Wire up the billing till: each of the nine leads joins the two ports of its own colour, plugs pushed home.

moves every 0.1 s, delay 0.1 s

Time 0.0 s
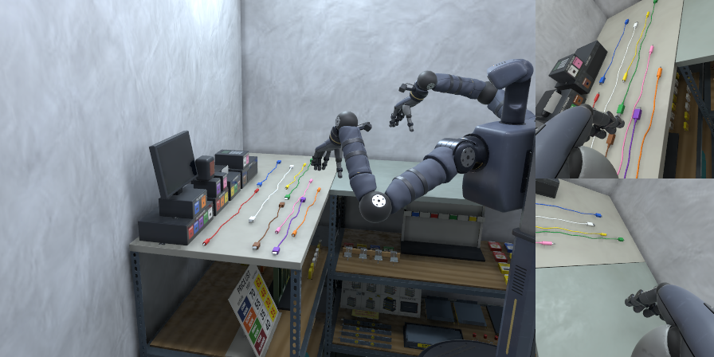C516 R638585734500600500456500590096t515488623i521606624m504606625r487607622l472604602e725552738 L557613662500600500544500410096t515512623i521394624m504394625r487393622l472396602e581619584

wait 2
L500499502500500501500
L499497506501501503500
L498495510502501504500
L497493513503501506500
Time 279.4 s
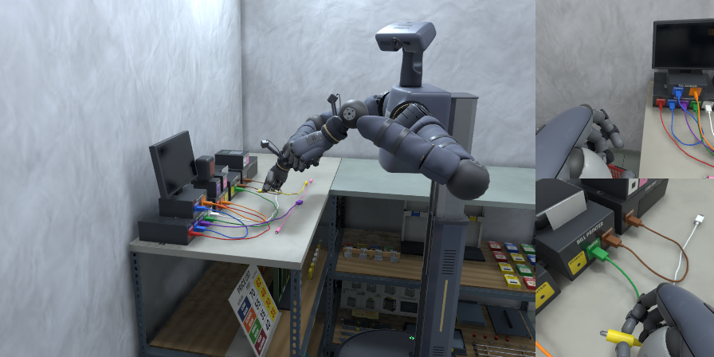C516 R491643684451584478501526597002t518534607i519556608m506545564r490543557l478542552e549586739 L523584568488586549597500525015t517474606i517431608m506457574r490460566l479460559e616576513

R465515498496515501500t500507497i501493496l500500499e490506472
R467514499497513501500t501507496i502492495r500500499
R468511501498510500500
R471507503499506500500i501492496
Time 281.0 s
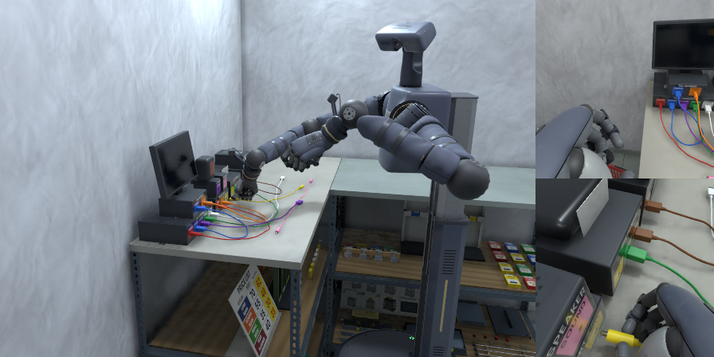C516 R466651687448584485523531592002t517534607i519556608m506545565r490543557l479542552e543587722 L523584568488586549597500525015t517474606i517431608m506457574r490460566l479460559e616576513

R495500502
R495500502
Rr500499501l500499501
Rt502504498i501495497r499500500
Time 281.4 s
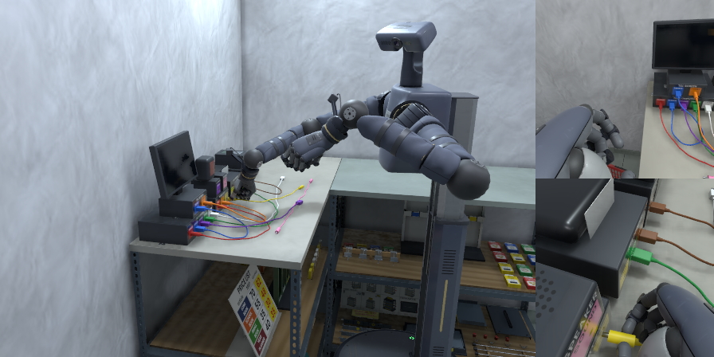C516 R465651688448584485524531592002t517534606i519556608m506545565r490543557l479542552e543587721 L523584567488586549597500525015t517474606i517431608m506457574r490460566l479460559e616576513

Rt502505497i501494497m500500499l500500499
Rt502506497i501493497r500501499
Rt501507497i501492497
R496501500t502513493i502487493
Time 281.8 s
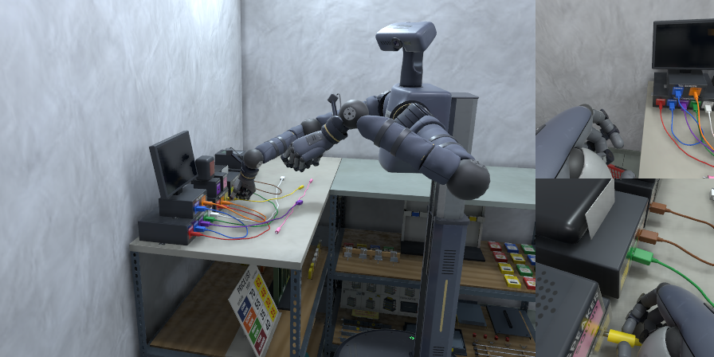C516 R465651688448584485524531592002t517534606i519556608m506545564r490543557l478541551e543587721 L523584567488586549597500525015t517474606i517431608m506457574r490460566l479460559e616576513

R493501498t503520488i504481487l500500501
R492500498t504521487i504480486
R491500500m500500499r499500499l500501500
R490500501
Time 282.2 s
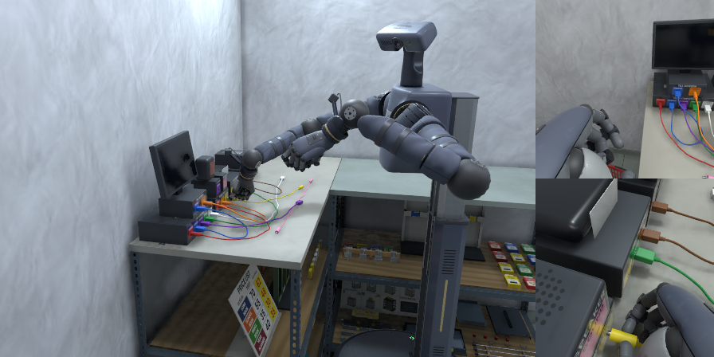C516 R464651687448584485524531592000t516535605i519556608m506545564r490543557l478541552e543587719 L523583568488586549597500525015t517474606i517431608m506457574r490460566l479460559e616576513

R490500501
R491500501
R490500501
hold
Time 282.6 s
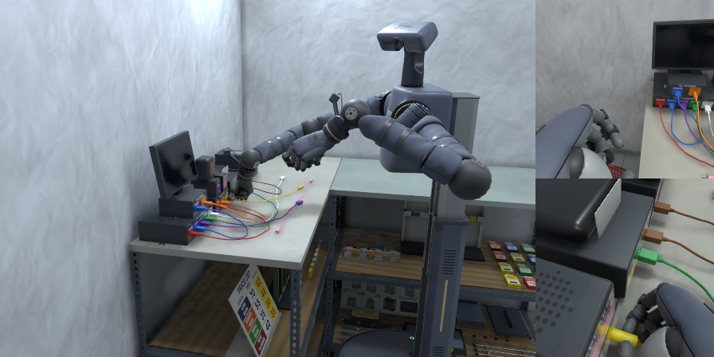C516 R463651687449584485524531592000t515536605i518557608m506545563r489543556l478542551e542586717 L524583567487586549597500525015t517474606i517431608m506457574r490460566l479460559e616576513

hold
R493500501
R496500501
R497500500500499500500
hold
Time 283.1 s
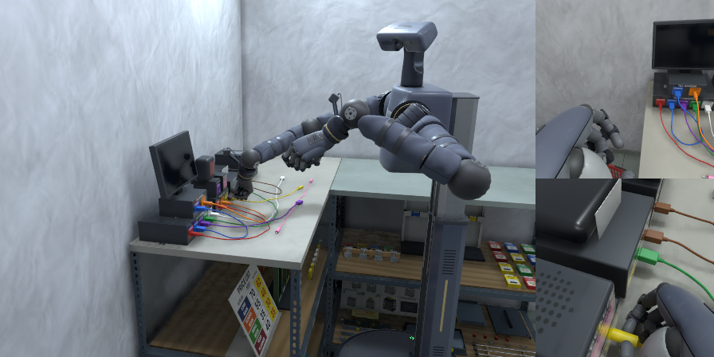C516 R462651687448584485524531592000t515536605i518557608m506545563r489543556l478542551e542586718 L523583567488586549597500525015t517474606i517431608m506457574r490460566l479460559e616576513

hold
R497500500t504518490i504481488
R498500499t502509496i502491495
R503501498500500501500t500499500i500499500
R508501496501500502500t500498500i500501500
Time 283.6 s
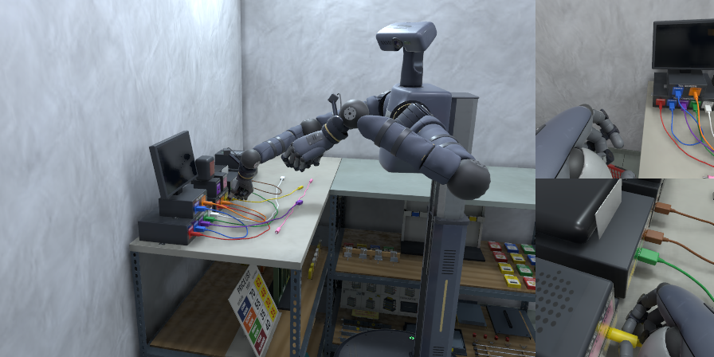C516 R463651687448584485523531592000t516536605i519557608m506545563r489543556l478542551e542586718 L523584567488586549597500525015t517474606i517431608m506457574r490460566l479460559e616576513

R514502494501499502500t499497500i499503500
R517502494500499502500t499496500i499503499
R511500496500500502500t500495500i499506499m500499504r500499502l500499501
Rt501498500m500500506r500500504l501497503
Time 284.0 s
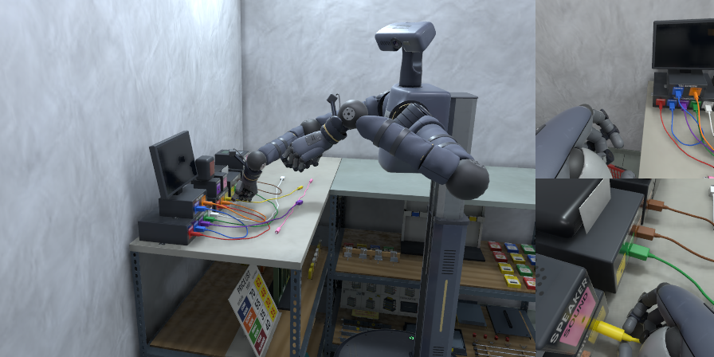C516 R467651685446583485522531592005t515532606i518560608m506545563r489543556l478542551e543588722 L523584567488586549597500525015t517474606i517431608m506457574r490460566l479460559e616576513

Rt502500501i500503500m500500506r500499504l500499503
Rm500500506r501497504l501499505
R501499500t501497501i500502500m500499505r501498504l501499504
R505490500500501500500t500497500m500499504r500498504l501500503
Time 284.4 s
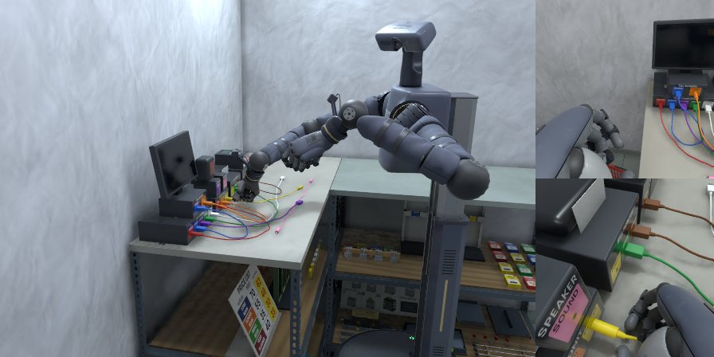C516 R468651685445582485522531593009t517530606i518565608m506544570r490541561l478540555e544588722 L523584567488586549597500525015t517474606i517431608m506457574r490460566l479460559e616576513

R510481499501503500500r500500502l500500502
R516480499501508499500m500500501r500500502l500500502
R522483499502514499500
R524485500503517499500r500500502e496490496
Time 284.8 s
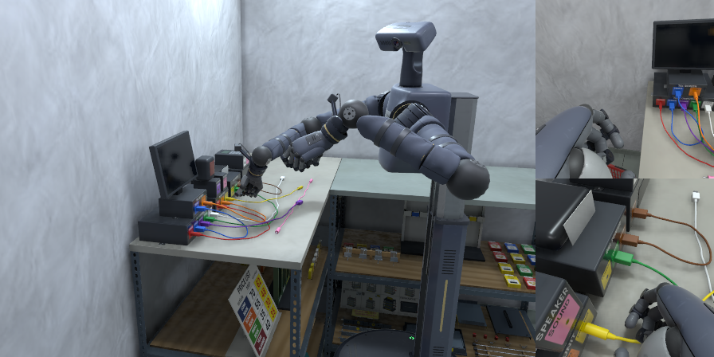C516 R473645685445583490528530591013t517527606i518567608m506543574r490540564l478540559e543586724 L523584568488586549597500525015t517474606i517431608m506457574r490460566l479460559e616576513

R524487501503518498500e495487495
R524489503502518498500e495488496
R523491505502518498500e496489497
R521492508502518498500e497490499
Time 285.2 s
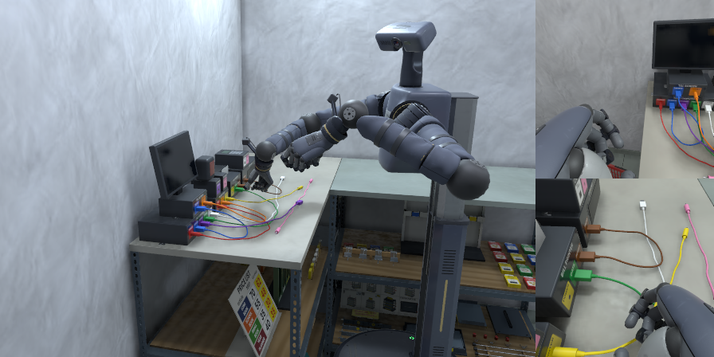C516 R483639686446584507551526582013t517527606i518567608m506543574r490540566l478539559e542581723 L523584567488586549597500525015t517474606i517431608m506457574r490460566l479460559e616576513

R520494511502518498500e498491501
R520497514502518497500e499492504
R519498517502518497500e499491506
R518499519502518497500e499490507
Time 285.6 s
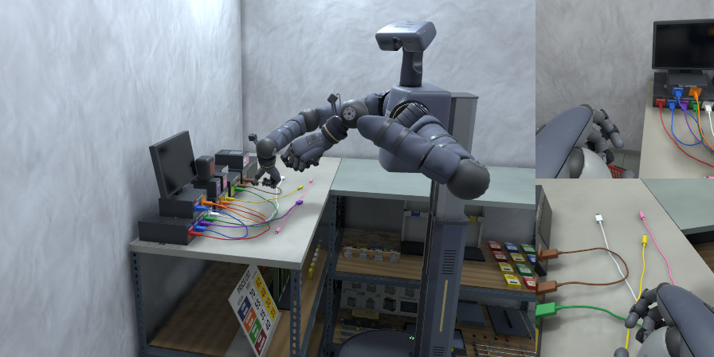C516 R493636692453585524573522565013t517527606i518567608m506543574r490540566l478539559e541577724 L523584567488586549597500525015t517474606i517431608m506457574r490460566l479460559e616576513

R517500520502518497500e500486509
R517500520501518497500e501487511
R517500520501518497500e502488512
R517500520501518497500e502485512
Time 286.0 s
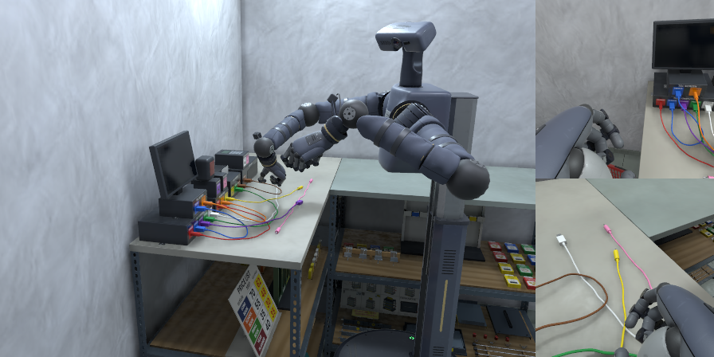C516 R501636701465585538589517543013t517527606i518567608m506543574r490540566l478539559e541572728 L523584567488586549597500525015t517474606i517431608m506457574r490460566l479460559e616576513

R517500520501518497500e503484513
R517500520500517497500e503484513
R517500520500517497500e503484512
R517500521500518497500e504486513
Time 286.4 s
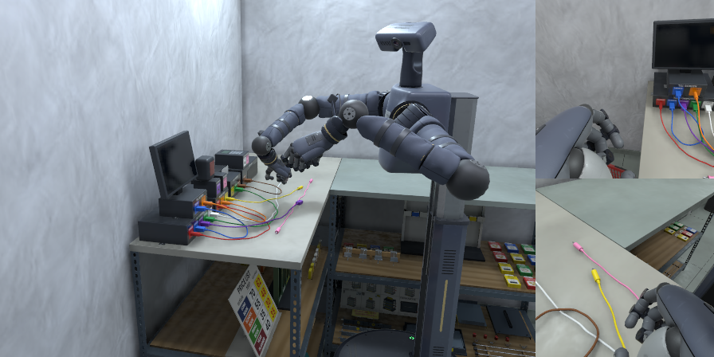C516 R510636711482586547598512515013t517527606i518567608m506543574r490540566l478539559e542563735 L523584567488586549597500525015t517474606i517431608m506457574r490460566l479460559e616576513

R517500521500518497500e505486514
R517499521500518497500e508492518
R517499521500518497500e510498521
R517500521499518497500
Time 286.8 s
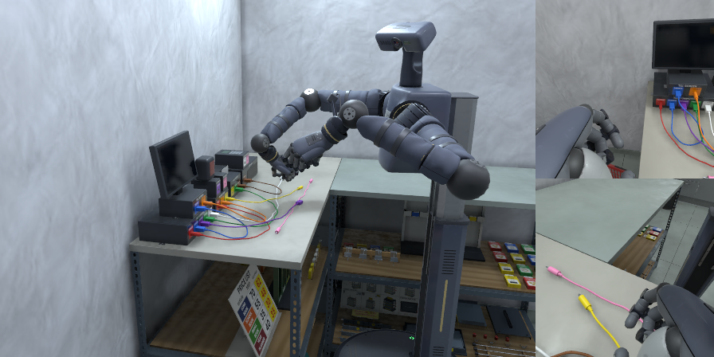C516 R518636719497586550599509490013t517527606i518567608m506543574r490540566l478539559e545559741 L523584567488586549597500525015t517474606i517431608m506457574r490460566l479460559e616576513

R517501521499518497500
R516502520499518497500
R513505518499517497500
R508513512499517497500
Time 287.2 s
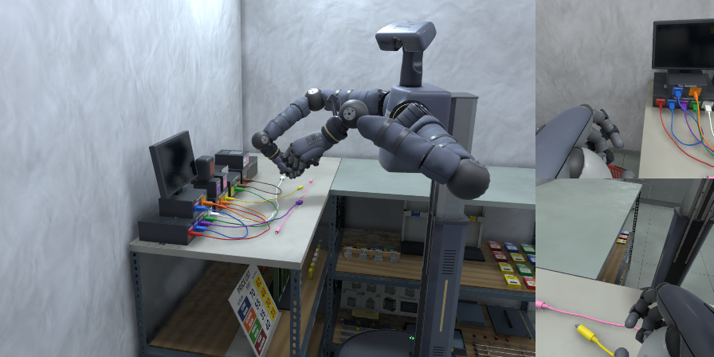C516 R527637729517587547592503460013t517527606i518567608m506543574r490540566l478539559e552561753 L523584568488586549597500525015t517474606i517431608m506457574r490460566l479460559e616576513

R503520505499517497500
R500514502499510498500
R499505500500503500500
R500500499
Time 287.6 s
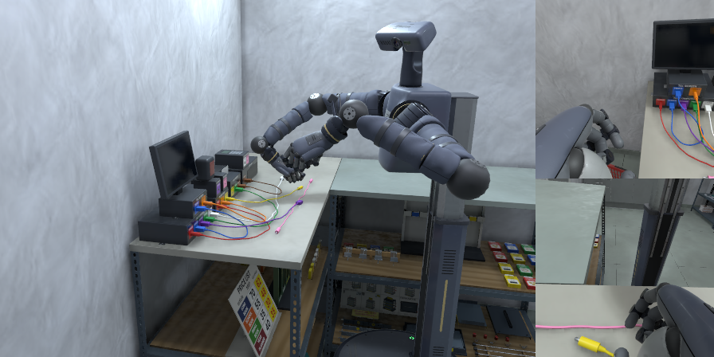C516 R528643732529587541583500444013t517527606i518567608m506543574r490540566l478539559e553566753 L523584568488586549597500525015t517474606i517431608m506457574r490460566l479460559e616576513

hold
hold
R500500501
hold
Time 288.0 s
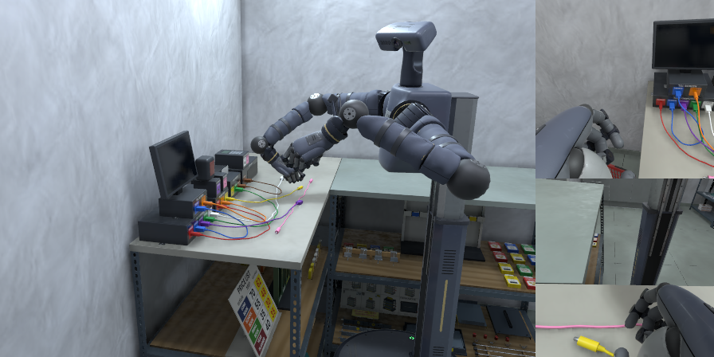C516 R528643731528587541582500443013t517527606i518567608m506543574r490540566l478539559e553565754 L523584567488586549597500525015t517474606i517431608m506457574r490460566l479460559e616576513

R500500501
hold
hold
hold
R506508507
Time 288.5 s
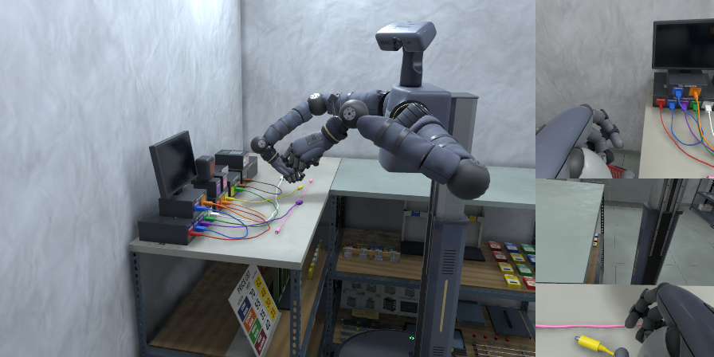C516 R528643732528587541582500443013t517527606i518567608m506543574r490540566l478539559e553565754 L523584567488586549597500525015t517474606i517431608m506457574r490460566l479460559e616576513

R511515515
R513518518
R512517516
R509518513500500499500
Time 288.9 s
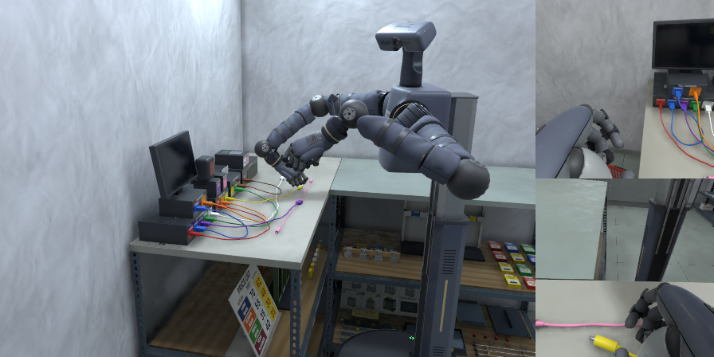C516 R533649738528587541582500443013t517527606i518567608m506543574r490540566l478539559e555568757 L523584568488586549597500525015t517474606i517431608m506457574r490460566l479460559e616576513

R506518509
R503514504
R501510501
R501505501
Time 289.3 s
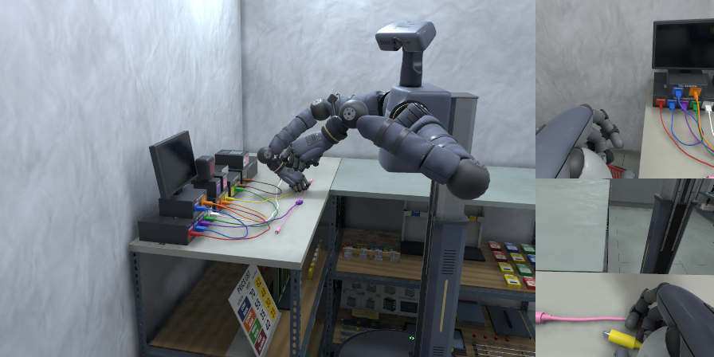C516 R535657741529586541582499443013t517527606i518567608m506543574r490540566l478539559e557572757 L523584567488586549597500525015t517474606i517431608m506457574r490460566l479460559e616576513

hold
hold
hold
Rt500505500i500495500
hold
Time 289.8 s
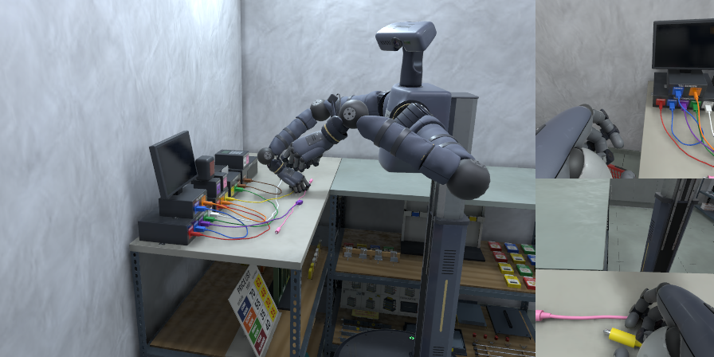C516 R535657741529586541582500443012t517528606i517566608m506543574r490540566l478539559e557572757 L523584567488586549597500525015t517474606i517431608m506457574r490460566l479460559e616576513

Ri500495500
Ri501495500
Ri501495500
Rt500501500i501495500
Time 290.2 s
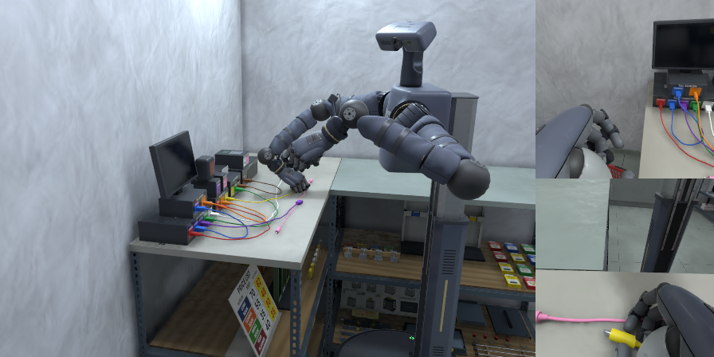C516 R535657741529586541582500443005t517532606i518561608m506543574r490540566l478539559e557572757 L523584567488586549597500525015t517474606i517431608m506457574r490460566l479460559e616576513

Rt500503500i500495500
Ri500495500
Rt500501500i500498499
Rt500504498i501495497m500500499r500501498l501500499
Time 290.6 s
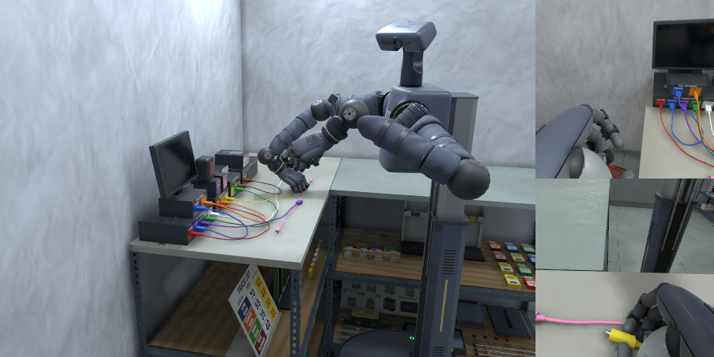C516 R535657741529586541582499443002t517533607i518558609m506543574r490540566l478539559e557572757 L523584567488586549597500525015t517474606i517431608m506457574r490460566l479460559e616576513

Rt501508496i502492495m500500497r500500497l501500497
Ri502491496
R500498500m500500497r500500497
R500493500m500500497r500500497l500500498
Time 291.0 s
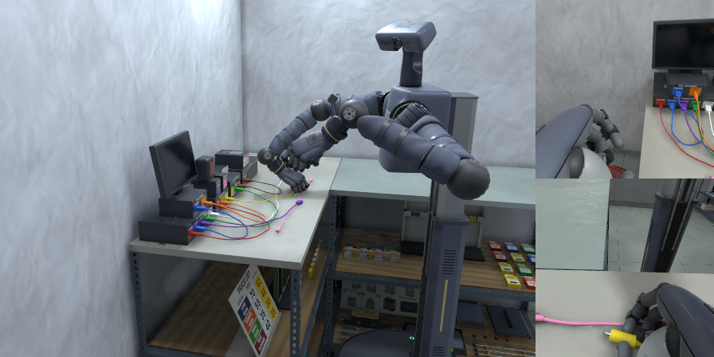C516 R535657741529586541582499443001t517534606i519556608m506543571r490540563l479540557e557572757 L523584567488586549597500525015t517474606i517431608m506457574r490460566l479460559e616576513

R500482500i500493496m500500497r500500497l500500498
R501468499t501504498i500496498m500500497r500500497l500500498
R502460498m500500497r500500497l500501498
R503457498m500500497r500501498l500501498
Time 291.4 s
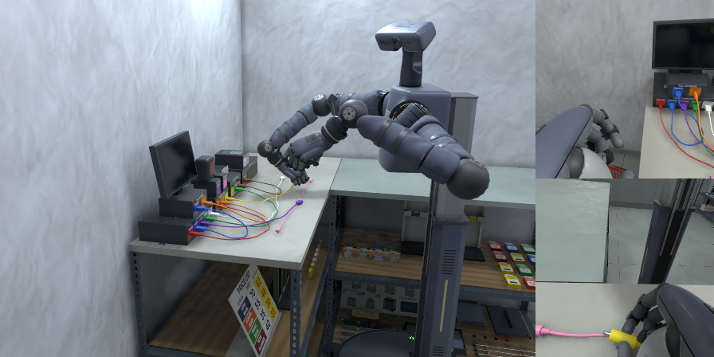C516 R535647741529586541582500443001t518534606i519556608m506543567r490540560l479540555e558567760 L523584568488586549597500525015t517474606i517431608m506457574r490460566l479460559e616576513

R503457498m500501498
R502459498t500504498r499501499l500501499e506478506
R502461498t500505498i500495497m500501499r499501499l500501499e506478505
R502462498t500504498m500501499
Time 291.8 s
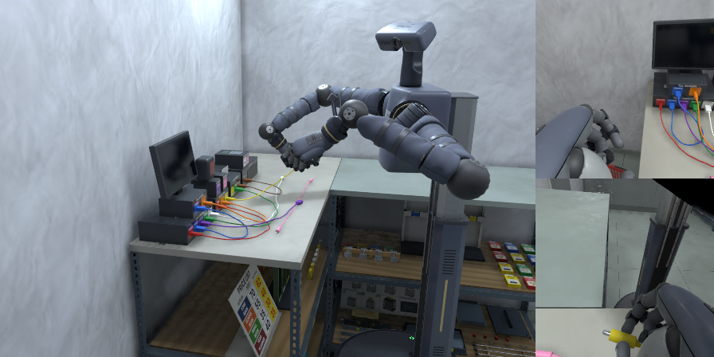C516 R537626740528587541582500443002t518534606i519557608m506544565r490541558l478541553e563555765 L523584568488586549597500525015t517474606i517431608m506457574r490460566l479460559e616576513

R502462498i500496498r500502499
R502461498i501496498r500501500
R502461499i501495498m500499501e505479501
R503462499t501505498i501495497m500499500e505474499
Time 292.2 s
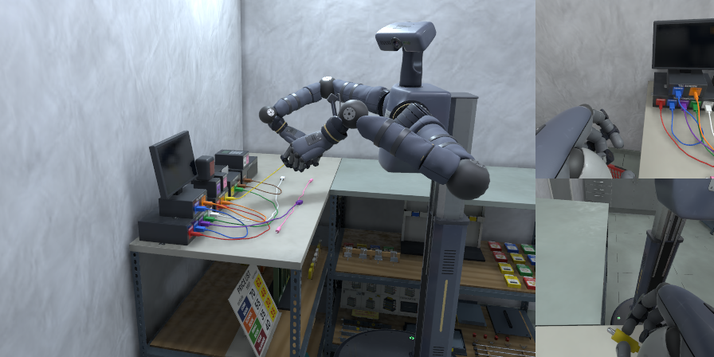C516 R537611739529587541582500443002t517534606i518557608m506545564r490542557l478542552e565549767 L523584567488586549597500525015t517474606i517431608m506457574r490460566l479460559e616576513

R503470499t501506497i501494497m500500499r500501499l500500499e505479499
R502486500t501506497i501493496
Rt501505498i501496498
Rt500499502i500500502m500499511r500497509l501497508
